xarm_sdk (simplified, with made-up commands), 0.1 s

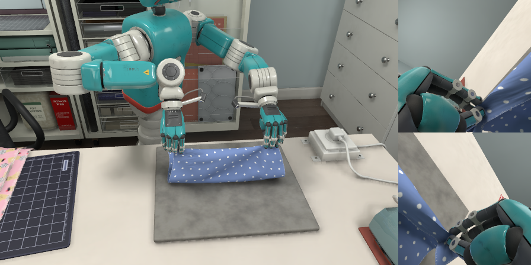R 372 -260 112, 0 0 -100, 72 -69 0, 0, tips 11 24 81, 14 33 82, 2 28 82, -8 29 80, -18 30 72. L 515 -120 113, 32 -31 -90, -64 62 -44, 0, tips 11 -20 81, 16 -28 81, 4 -27 82, -8 -28 80, -17 -30 72. Camera 751 -650 551, -52 62 -59, 77 64 1
right.set_servo_cartesian([371.9, -259.9, 111.7, 180.0, 0.2, 46.4])
right.set_gripper_position(0)
right.move_thumb(10.9, 24.3, 80.9)
right.move_index(14.0, 32.7, 82.2)
right.move_middle(2.3, 27.6, 82.5)
right.move_ring(-8.4, 28.5, 79.9)
right.move_little(-18.0, 30.5, 72.1)
left.set_servo_cartesian([515.3, -120.2, 112.9, -153.8, 0.1, -134.0])
left.set_gripper_position(0)
left.move_thumb(10.9, -20.1, 81.3)
left.move_index(15.6, -28.2, 81.0)
left.move_middle(3.7, -26.7, 81.6)
left.move_ring(-8.4, -28.2, 80.1)
left.move_little(-17.4, -30.1, 72.1)

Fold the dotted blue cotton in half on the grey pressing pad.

right.set_servo_cartesian([371.9, -259.8, 111.8, 180.0, 0.2, 46.4])
right.move_thumb(10.8, 31.2, 78.2)
right.move_index(13.5, 29.0, 80.7)
right.move_middle(3.4, 25.4, 80.5)
right.move_little(-17.9, 30.5, 72.1)
left.set_servo_cartesian([515.4, -120.0, 112.8, -153.8, 0.1, -134.0])
left.move_thumb(10.8, -28.8, 78.5)
left.move_index(12.4, -23.6, 78.5)
left.move_middle(3.5, -25.4, 80.8)
left.move_ring(-8.3, -28.7, 79.8)
left.move_little(-18.1, -30.7, 72.1)
